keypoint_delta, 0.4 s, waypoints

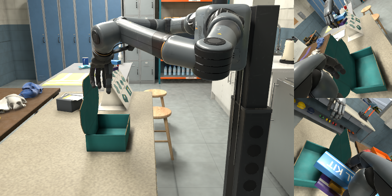R -205 237 1356, 1 100 0, -43 0 -90, 51, tips 16 13 124, 27 81 125, 6 81 125, -16 81 121. L -155 244 960, 1 100 0, 40 0 -92, 69, tips 17 -4 123, 27 -89 124, 6 -89 124, -16 -90 121. Base. Camera 1325, 0 29 96, 100 0 0

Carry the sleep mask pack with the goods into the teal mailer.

R560589411511499471489499526t501510499i500493499m500497500r500498500 L491532506425500506503494512t500500500i500500500m500500500r500501500 B500500500
